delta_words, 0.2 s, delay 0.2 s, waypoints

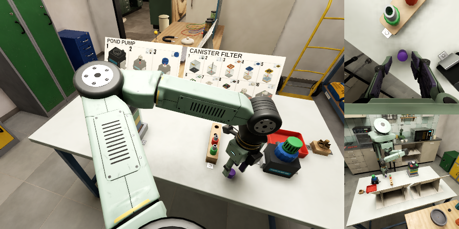R 205 505 271, 0 100 0, 89 0 46, 48. Base. Head 0 44. Camera 559, 0 69 73, 100 0 0

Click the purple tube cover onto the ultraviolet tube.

R right 1 down 4 away 1 tipaway 0 close 1 B500500500
